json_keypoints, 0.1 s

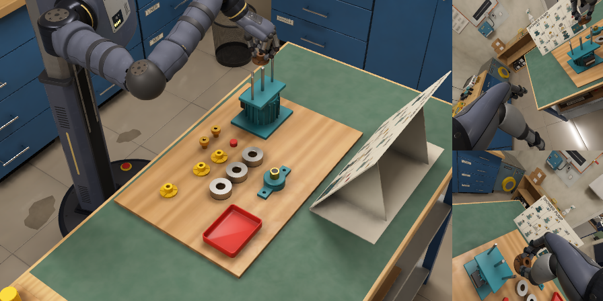R 566 -63 277, 0 0 -100, 100 9 0, 15, tips 15 31 124, 24 59 125, 6 63 125, -10 42 56, -22 42 51. L 392 329 331, 0 0 -100, -99 17 0, 96, tips 15 12 123, 21 -106 124, 4 -106 125, -13 -107 122, -28 -104 102. Base. Camera 908 -1399 1261, -23 68 -70, 96 29 -3
{"right": {"points": [565.5, -62.8, 396.7, 548.3, -64.7, 276.7, 582.8, -61.5, 276.7], "thumb": [15.2, 31.2, 124.1], "index": [24.2, 58.8, 125.1], "middle": [6.4, 62.8, 125.2], "ring": [-10.3, 42.0, 56.2], "little": [-21.9, 42.2, 51.1]}, "left": {"points": [392.3, 328.8, 450.7, 334.7, 338.8, 330.9, 449.0, 319.0, 330.5], "thumb": [15.1, 12.0, 123.1], "index": [21.1, -105.7, 124.2], "middle": [4.0, -106.2, 125.3], "ring": [-12.5, -106.9, 121.5], "little": [-28.1, -104.4, 102.2]}, "base": [0.0, 0.0, 0.000]}

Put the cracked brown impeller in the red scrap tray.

{"right": {"points": [570.3, -112.3, 394.6, 560.0, -113.4, 274.6, 580.2, -111.6, 274.6], "thumb": [16.2, 42.2, 121.1], "index": [23.1, 53.9, 124.2], "middle": [5.6, 56.8, 123.3], "ring": [-9.9, 43.7, 55.4], "little": [-21.3, 41.4, 51.4]}, "left": {"points": [392.5, 327.9, 450.9, 334.9, 338.1, 331.2, 449.2, 318.3, 330.7]}}
